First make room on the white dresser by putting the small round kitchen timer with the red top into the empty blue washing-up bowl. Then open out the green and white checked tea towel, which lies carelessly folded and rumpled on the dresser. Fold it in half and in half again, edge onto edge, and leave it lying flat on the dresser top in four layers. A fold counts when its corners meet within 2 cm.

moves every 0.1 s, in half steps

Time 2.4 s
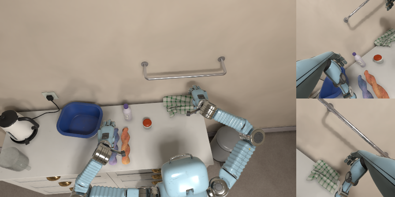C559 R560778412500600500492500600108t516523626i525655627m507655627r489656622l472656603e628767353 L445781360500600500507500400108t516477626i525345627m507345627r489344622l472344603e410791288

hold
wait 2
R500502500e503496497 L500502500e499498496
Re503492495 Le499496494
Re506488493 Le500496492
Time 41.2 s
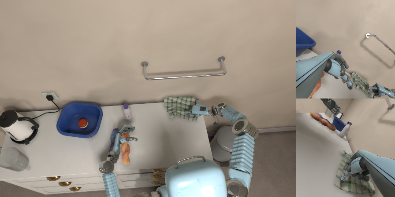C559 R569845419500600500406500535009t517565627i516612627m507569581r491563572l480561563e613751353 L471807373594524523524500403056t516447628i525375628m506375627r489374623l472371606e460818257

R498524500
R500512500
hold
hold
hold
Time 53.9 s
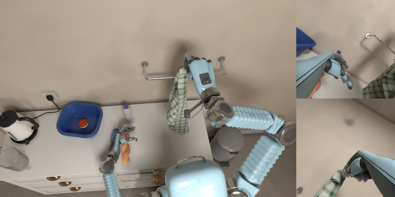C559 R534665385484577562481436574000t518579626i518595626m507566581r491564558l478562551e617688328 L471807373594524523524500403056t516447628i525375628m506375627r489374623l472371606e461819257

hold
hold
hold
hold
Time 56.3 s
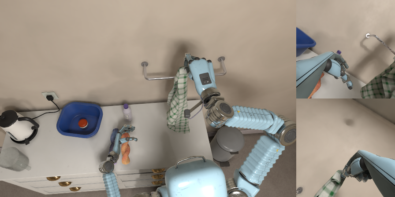C559 R534665385484577562481436574000t518579626i518595626m507566581r491564558l478562551e617688328 L471807373594524523524500403056t516447628i525375628m506375627r489374623l472371606e461819257

hold
hold
hold
hold
L512500503500502500500i500502500m500502500r500502500l500502500
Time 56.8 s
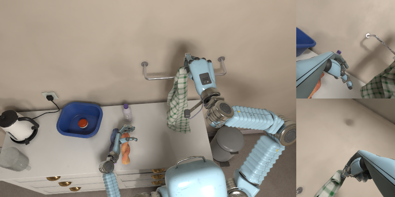C559 R534665385484577562481436574000t518579626i518595626m507566581r491564558l478562551e617688328 L471808373594524523524500403056t516447628i525375628m506375627r489374623l472371606e461819257

L528498504500506498500t500490499i500512500m500512500r500512500l500512500
L552498507501510496500
L571498511501514496500t500490499i500512500m500512500r500512500l500511500
L587498515501518496500t500490500i500505500m500505500r500505500
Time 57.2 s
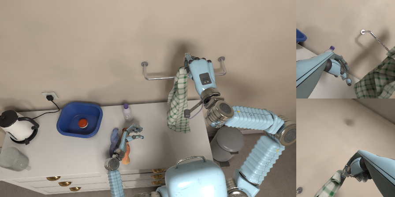C559 R534665385484577562481436574000t518579626i518595626m507566581r491564558l478562551e617688328 L484807374596522515515500401033t516437627i525388628m506388628r489388623l472384606e463820260

L597498517501520496500t500494501i500505500m500505500r500505500l500505500
L599498516499522494500t500496500
L599496516499522494500t500498500i500501500m500500499
L597496515501520496500i500501500m500501500
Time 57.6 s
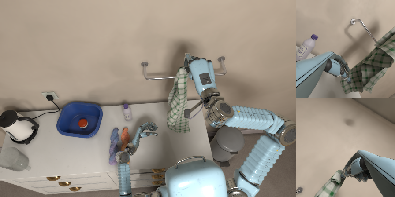C559 R534665385484577562481436574000t518579626i518595626m507566581r491564558l478562551e617687328 L506806377598517499499500400024t516431628i525391628m506391627r489391623l472388606e467822267

L593498514501518496500t500499501e532508540
L578500509501514496500e529508529
L560500505500508498500e509502516
L549502500e494498507
